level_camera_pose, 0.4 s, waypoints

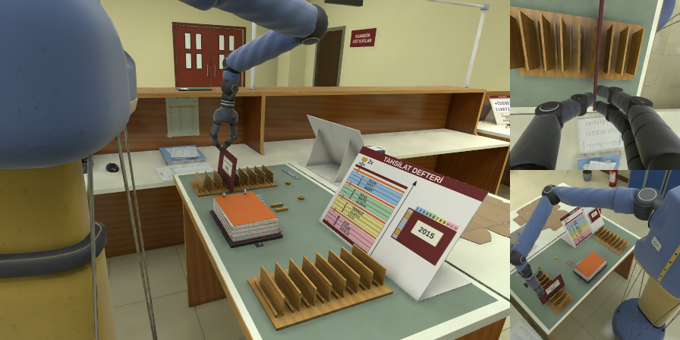R -139 374 1397, -13 99 -5, -91 -14 -39, 0, tips 0 -11 176, 15 9 178, -15 9 178. Base. Camera 1333, 1 33 94, 100 -3 0
R465594599487599495409486461000t500500500i500500500m500500500 B500500500

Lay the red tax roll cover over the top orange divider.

R469576596488599495408487462000t500523487i500482491m500481490
